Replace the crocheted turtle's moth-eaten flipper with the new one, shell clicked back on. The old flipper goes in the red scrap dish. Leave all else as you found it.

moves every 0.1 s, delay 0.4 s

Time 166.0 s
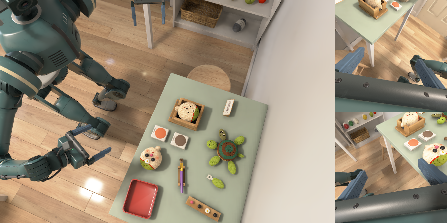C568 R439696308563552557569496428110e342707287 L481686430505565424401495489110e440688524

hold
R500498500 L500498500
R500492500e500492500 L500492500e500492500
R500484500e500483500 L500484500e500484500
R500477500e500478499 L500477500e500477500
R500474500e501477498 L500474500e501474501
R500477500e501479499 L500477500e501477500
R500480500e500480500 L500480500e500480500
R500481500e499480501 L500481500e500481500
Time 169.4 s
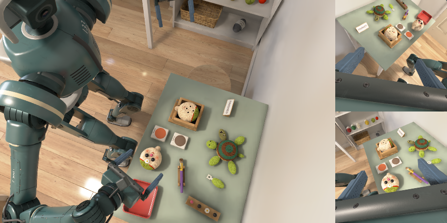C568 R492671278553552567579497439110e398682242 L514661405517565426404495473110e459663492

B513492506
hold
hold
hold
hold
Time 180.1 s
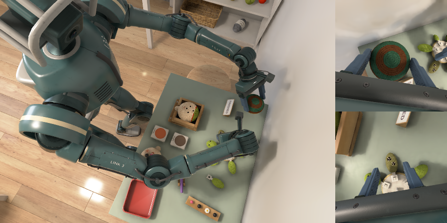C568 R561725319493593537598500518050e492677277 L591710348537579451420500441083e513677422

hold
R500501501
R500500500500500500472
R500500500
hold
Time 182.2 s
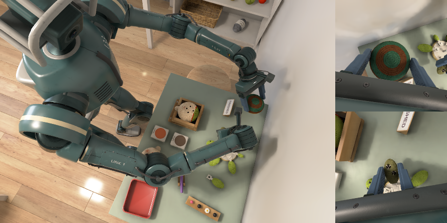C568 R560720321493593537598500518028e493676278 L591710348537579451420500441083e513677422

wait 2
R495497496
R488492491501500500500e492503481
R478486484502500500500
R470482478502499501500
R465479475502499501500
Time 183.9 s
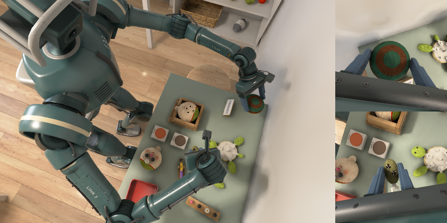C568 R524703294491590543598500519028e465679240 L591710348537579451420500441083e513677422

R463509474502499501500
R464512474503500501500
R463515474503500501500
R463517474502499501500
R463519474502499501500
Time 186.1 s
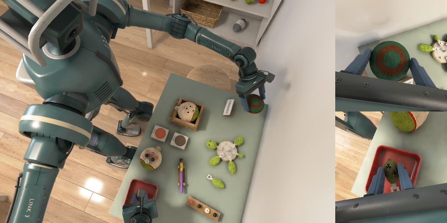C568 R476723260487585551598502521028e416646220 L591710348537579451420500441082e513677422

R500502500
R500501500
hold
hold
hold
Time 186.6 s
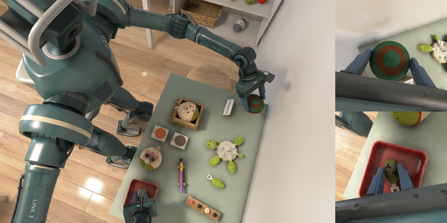C568 R475729260488585551598501521033e416649220 L591710348537579451420500441082e513677422

hold
hold
hold
R500499500
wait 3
R500494500
R501487500499499500506
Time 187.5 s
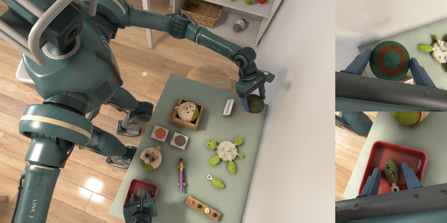C568 R475729260488585551598501521046e416649220 L591710348537579451420500441082e513677422

R507480501498498498500
R515477502496497494500
R528481505491494490500
R541488507487491486500
R549493508485489483500
R552495508484488483500e534549510
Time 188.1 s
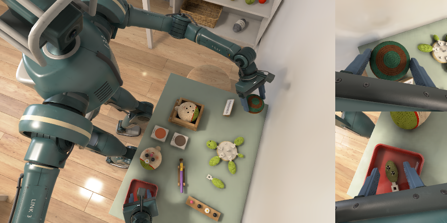C568 R478722261489586549597499523052e416646220 L591710348537579451420500441082e513677422

R554497509482488484500e542543513
R554498509481487484500
R553500509480487485500
R552501509480488487500
R552502509479488489500
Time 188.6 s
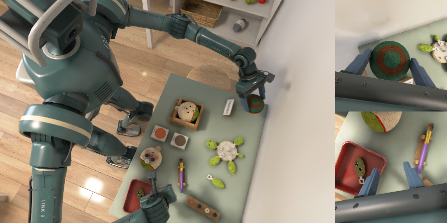C568 R501717265507597525589483543052e430670224 L591710348537579451420500440082e513677422

R552504508478487490500
R550505508478488491500
R545506508480489492500
R534505506484492494500
R522504503490495496500
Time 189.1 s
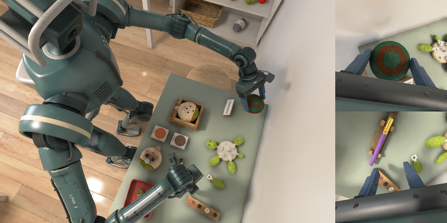C568 R529717270528596492571485569052e455682236 L591710348537579451420500440082e513677422

R510503501495497498500
hold
hold
hold
hold
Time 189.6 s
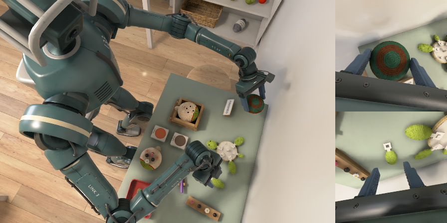C568 R548719273541587471558500581052e467683245 L591710348537579451420500441082e513677422

hold
R500501499
hold
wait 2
R501504499
R503509497500501500500
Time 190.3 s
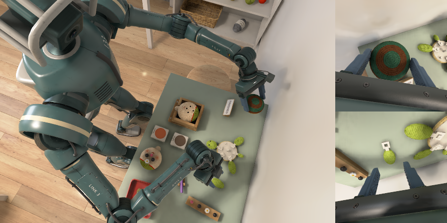C568 R548719273541587471558500581052e467683244 L591710348537579451420500441082e513677422

R506515495
R508519493500502500500
R507519494
R505516496500501500500
R503511497
R502505499
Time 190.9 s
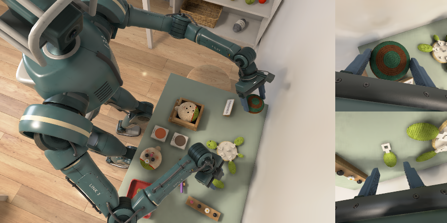C568 R551726271540587470560500580052e467685246 L591710348537579451420500441082e513677422

R501502500
hold
hold
R500500500500500500471
hold
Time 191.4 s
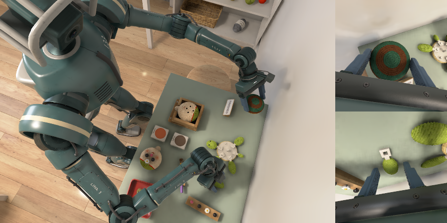C568 R552730270540587470560500580052e467686247 L591710348537579451420500441082e513677422

hold
hold
hold
hold
R500499500
R500498500500500500492e501496498
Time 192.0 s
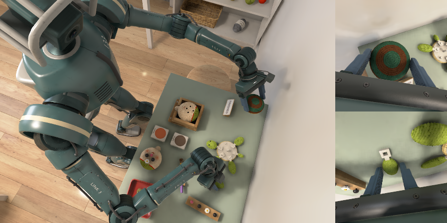C568 R552730270540587470560500580029e467686247 L591710348537579451420500441082e513677422

R500496500
R500491499
R500486499
R500481499500500500504
R500480500
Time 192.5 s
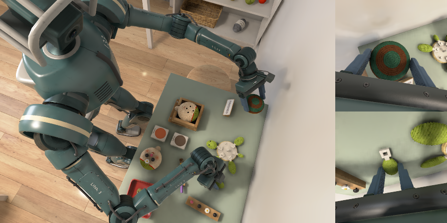C568 R552729270540587470560500580028e467685246 L591710348537579451420500441082e513677422

R500484500
R500489500
R500493500
hold
hold
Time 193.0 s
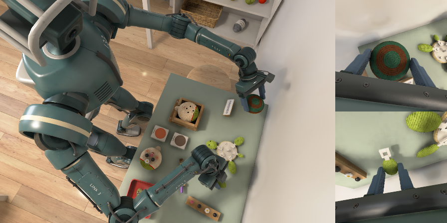C568 R552721270540587470560500580028e468683245 L591710348537579451420500441082e513677422

hold
R501500503500496502500
R502500506500490504500
R503499512500481506500
R503499516500474508500
R504499518501471509500
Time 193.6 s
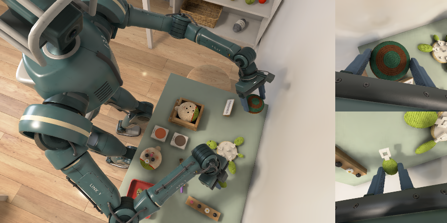C568 R552719270540587471559501581028e469682245 L591710348537579451420500441082e513677422

R505498519501469509500
R504498520501468507500
R504498520502467505500
R504499520502467504500e506492501
R504498520502467502500
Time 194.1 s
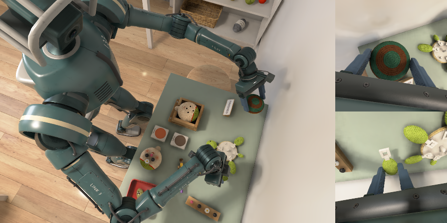C568 R554718278536593489515506599028e471679245 L591710348537579451420500441082e513677422

R504498519503467501500
R504499519503467500500
R504499519504468498500
R504499520504468496500
R504498519505468494500
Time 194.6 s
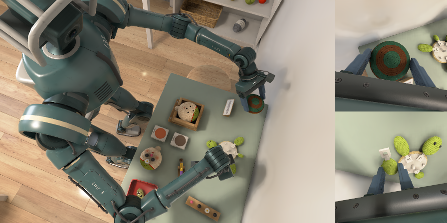C568 R556717288530595511461502592028e475675247 L591710348537579451420500441082e513677422

R504498519506468494500
R504499519506469492500
R504499519506469491500
R504500519507469490500
R504499519507470489500
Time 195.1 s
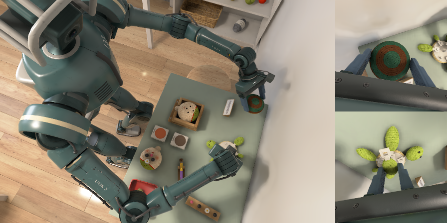C568 R559717299522591535415500553028e479676251 L591710348537579451420500441082e513677422

R504502519507474489500
R504504519506479490500
R504508518504487493500
R505511516502494496500
R504511513
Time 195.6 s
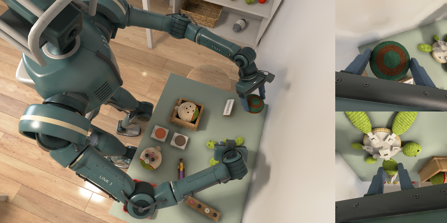C568 R561717310511582557401516497028e483677258 L591710348537579451420500441082e513677422

R503508508
R501504504
hold
hold
hold
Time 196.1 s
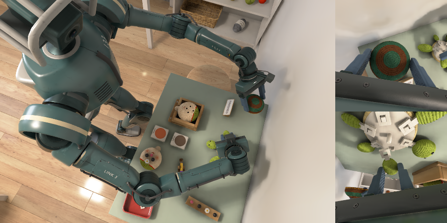C568 R563721317509578561404523485028e486680265 L591710348537579451420500441082e513677422

R500500499500499500500
hold
R498500501
R496500502500501501500
R494501502500502501500
R493502503501502500500
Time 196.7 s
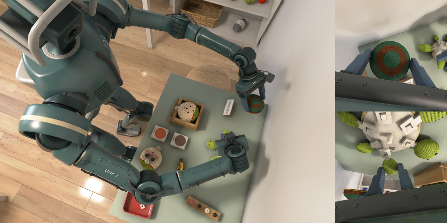C568 R563722318508579561404523484028e486680265 L591710348537579451420500441082e513677422

R494503503
R497503503501501500500
R499503503
R501503503
R501503502
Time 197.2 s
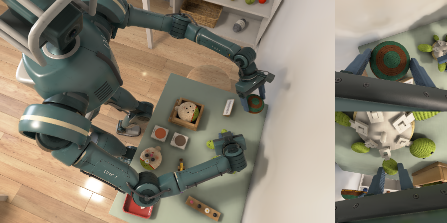C568 R560722319509578562403522487028e483682263 L591710348537579451420500441082e513677422

R501503502499500500500
R501503502498500501500
R501504502497500502500
R500505502492499505500
R500507501488499507500
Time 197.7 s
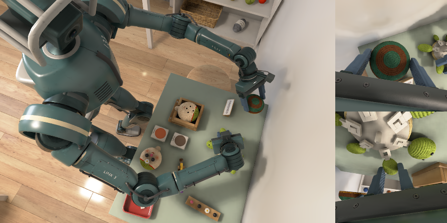C568 R560724321510578562403522487028e483683264 L591710348537579451420500441082e513677422

R501506501485499508500
R500507500484499509500
R500505500488500507500
R500503499492500504500
R500501499496500502500
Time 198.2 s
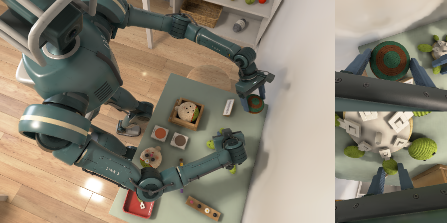C568 R561727321501588548402510483028e489678270 L591710348537579451420500440082e513677422

hold
hold
hold
hold
hold
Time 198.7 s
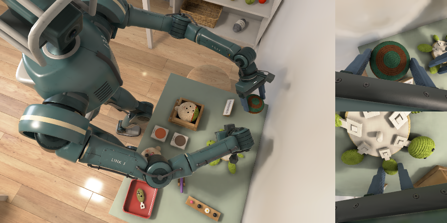C568 R561729321494593536402500483028e493674277 L591710348537579451420500441082e513677422

R501500500
hold
hold
hold
R500499501500500500518
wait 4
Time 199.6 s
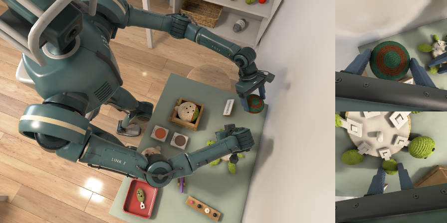C568 R561729321494593536402500483028e493674277 L591710348537579451420500441082e513677422

hold
R500498499
R500493498
R499484497e501492491
R496476496
R489474493500500500540 L497500497
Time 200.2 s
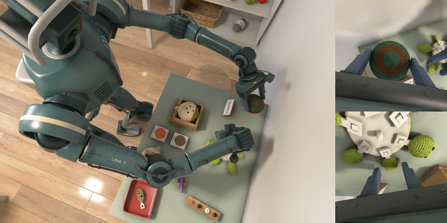C568 R561728321494593536402500483046e493674277 L591710348537579451420500441082e513677422

R477477490500500500540 L491502493
R466482486500500500540 L481505486
R458485485500500500540 L471507478
R454487484500499501540 L464509473
R453487484501499501536 L462510471
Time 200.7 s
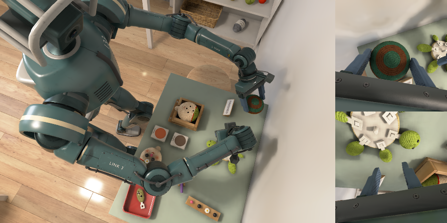C568 R556717318494593536402500483055e491671267 L589710346537579451420500441082e513678422

R453488484 L467509475e492515493
R452487484 L476506482500501501500
R453487485500500501500e469494470 L487503490
R453487484e467490470 L495502496
R454488484e466490473
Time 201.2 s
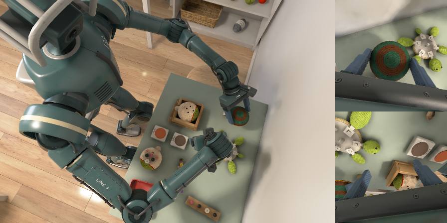C568 R529708309494593536402501482105e476674247 L570715332537579451420500441082e509685421

R456488485 L500500500
R464490488
R474493492
R486496496
R494499498
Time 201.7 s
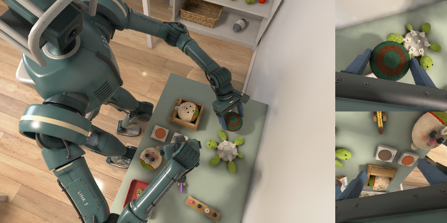C568 R507702301494593536402501483109e458670231 L568716330536579450419500441082e508686420

hold
hold
L499500496
L498500491
L497501484500500499500
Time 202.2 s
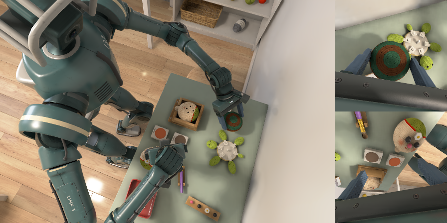C568 R499700299494593536402500482109e451667228 L568716330536579450419500441082e508686420

L497502478
L496504473
L496505472
L495506471
L496506472
L496507473
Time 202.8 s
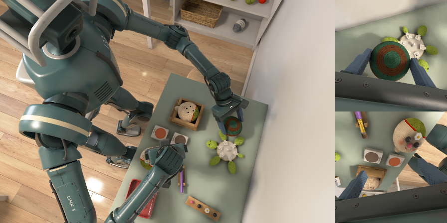C568 R499700299493593536402500482109e452667228 L567716322536579450419500441082e509686412

L496508475
L496506482
L497504489
L499502495
hold
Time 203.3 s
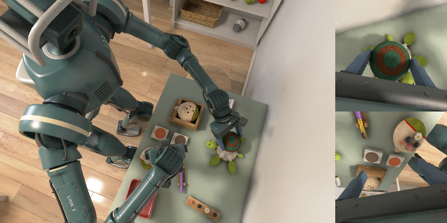C568 R499700299493593536402500482109e452667228 L564720307537579450419500441082e509686399

hold
hold
hold
L500501500
hold
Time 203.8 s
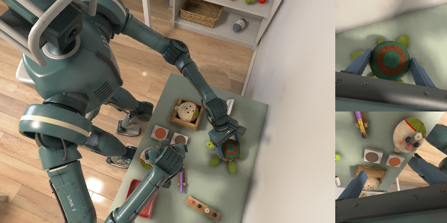C568 R499700299493593536402500482109e452667228 L564721303537579450419500441082e508686396

L500503500
L500505500
L500507499
L499507499499500500500
L499508500
L500510501
L501509500
